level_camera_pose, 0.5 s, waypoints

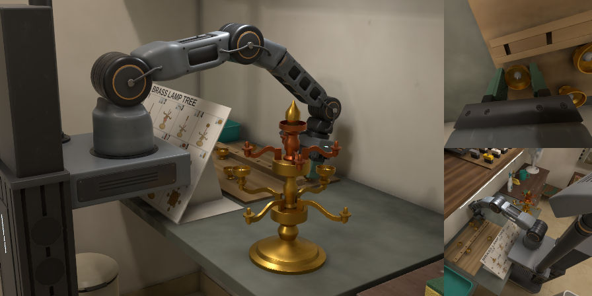R 248 498 1485, -22 97 -12, -48 0 88, 41. Base. Camera 533, 0 28 96, 100 -1 0
R562624621478597488452500588041 B500500500

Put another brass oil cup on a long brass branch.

R562623621478597488452500588031
